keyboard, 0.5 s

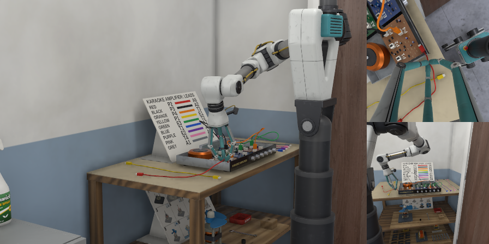R 153 439 2025, 16 95 26, -2 26 -96, 0, tips 0 -3 201, 7 6 201, -5 4 201. Base. Camera 1345, 0 15 99, 100 0 0

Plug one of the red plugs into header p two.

> d4 r37 w6 z13
